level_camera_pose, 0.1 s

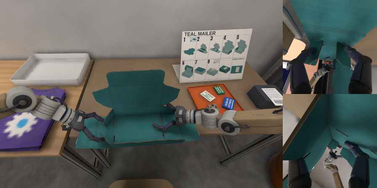R 73 559 343, -88 38 30, -6 52 -85, 82, tips 0 -49 147, 0 49 146. L -181 558 267, 62 78 4, -21 12 97, 84, tips 0 49 146, 0 -51 147. Base. Head -1 49. Camera 599, 0 76 65, 100 0 0
R518640336412538530494552415082t500500500i500500500 L455639317562578504479512597084t500500500i500500500 B500500500 E500500

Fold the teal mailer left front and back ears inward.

R519642335414540531495555416098t500500499i500516499 L460639319562578505487505599081t500501500i500502500
